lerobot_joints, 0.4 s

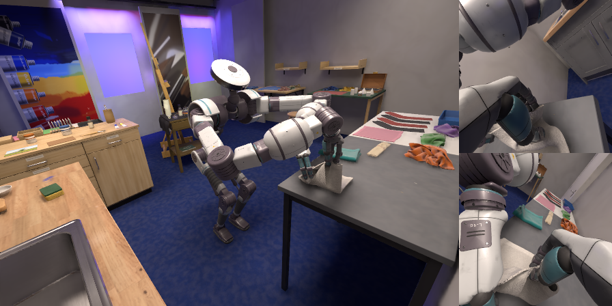R joints 114 26 -61 85 95 -83 -34, 793 25 935, 1 -4 -100, 0 100 -4, 0, tips 21 48 154, 30 67 155, 4 63 155. L joints 128 41 -96 122 44 -50 42, 716 -40 872, 35 -4 -93, -57 78 -25, 43, tips 21 -25 153, 30 -88 155, 6 -89 154. Torso joints 280. Base. Camera 1176 -866 1407, -72 57 -41, 65 76 -8
{"right_j1.pos": 113.7, "right_j2.pos": 26.0, "right_j3.pos": -61.3, "right_j4.pos": 84.8, "right_j5.pos": 95.4, "right_j6.pos": -82.6, "right_j7.pos": -34.2, "right_grip.pos": 0, "right_thumb_x.pos": 21.3, "right_thumb_y.pos": 47.6, "right_thumb_z.pos": 154.3, "right_index_x.pos": 29.9, "right_index_y.pos": 66.5, "right_index_z.pos": 155.0, "right_middle_x.pos": 4.3, "right_middle_y.pos": 63.2, "right_middle_z.pos": 155.2, "left_j1.pos": 128.0, "left_j2.pos": 41.4, "left_j3.pos": -96.3, "left_j4.pos": 122.2, "left_j5.pos": 43.8, "left_j6.pos": -49.8, "left_j7.pos": 42.3, "left_grip.pos": 36, "left_thumb_x.pos": 21.4, "left_thumb_y.pos": -24.7, "left_thumb_z.pos": 153.4, "left_index_x.pos": 29.5, "left_index_y.pos": -87.6, "left_index_z.pos": 154.9, "left_middle_x.pos": 6.1, "left_middle_y.pos": -89.1, "left_middle_z.pos": 154.5, "t1.pos": 280.2, "forward.pos": 0.0, "left.pos": 0.0, "turn_left.pos": 0.0}

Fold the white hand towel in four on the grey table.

{"right_j1.pos": 113.7, "right_j2.pos": 26.0, "right_j3.pos": -61.3, "right_j4.pos": 84.9, "right_j5.pos": 95.4, "right_j6.pos": -82.6, "right_j7.pos": -34.2, "right_grip.pos": 0, "right_thumb_x.pos": 25.5, "right_thumb_y.pos": 82.1, "right_thumb_z.pos": 139.5, "right_index_x.pos": 28.9, "right_index_y.pos": 45.2, "right_index_z.pos": 145.5, "right_middle_x.pos": 6.5, "right_middle_y.pos": 51.3, "right_middle_z.pos": 148.7, "left_j1.pos": 128.0, "left_j2.pos": 41.4, "left_j3.pos": -96.3, "left_j4.pos": 122.2, "left_j5.pos": 43.8, "left_j6.pos": -49.9, "left_j7.pos": 42.3, "left_grip.pos": 23, "left_thumb_x.pos": 21.5, "left_thumb_y.pos": -31.9, "left_thumb_z.pos": 153.4, "left_index_x.pos": 29.5, "left_index_y.pos": -77.7, "left_index_z.pos": 154.9, "left_middle_x.pos": 6.1, "left_middle_y.pos": -81.0, "left_middle_z.pos": 154.5, "t1.pos": 280.2, "forward.pos": 0.0, "left.pos": 0.1, "turn_left.pos": 0.0}
